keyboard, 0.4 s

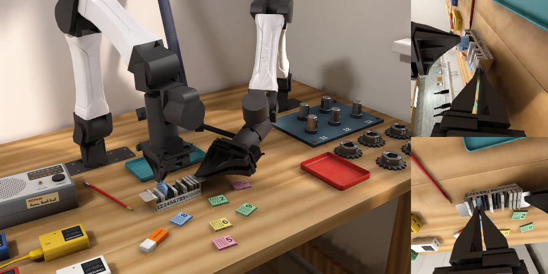R -112 489 825, 4 100 -6, 83 0 56, 5. L -27 516 875, -60 40 -69, 27 92 29, 6. Camera 1347, -1 44 90, 100 3 0

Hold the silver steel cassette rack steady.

R> a2 f6 s1 k4 l2 x5 L> x3
